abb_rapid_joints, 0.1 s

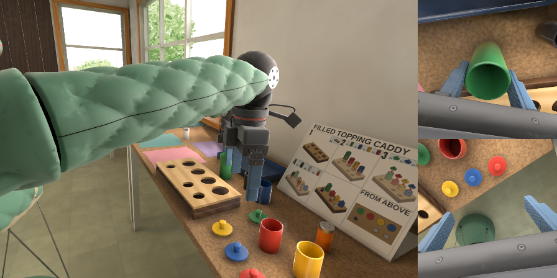R joints 115 52 -101 92 -75 98 -140, 815 -354 1016, 0 0 -100, 0 -100 0, 110. L joints 97 32 -91 85 94 -92 52, 889 129 867, 0 1 -100, 0 -100 -1, 58. Torso joints 456. Base. Camera 676 -787 1235, 14 95 -29, 99 -13 5
T_ROB_R: MoveAbsJ [115.2,51.6,-101.3,92.4,-74.5,97.6,-139.7], vmax, fine, tool0;
T_ROB_R: g_MoveTo 110.0;
T_ROB_L: MoveAbsJ [96.6,32.5,-91.4,84.8,94.5,-92.3,52.4], vmax, fine, tool0;
T_ROB_L: g_MoveTo 57.6;
Set_torso [455.8];
Set_base [0.0,0.0,0.0];

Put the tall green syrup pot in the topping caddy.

T_ROB_L: MoveAbsJ [97.4,32.3,-90.7,84.3,95.1,-93.6,52.2], vmax, fine, tool0;
T_ROB_L: g_MoveTo 47.6;
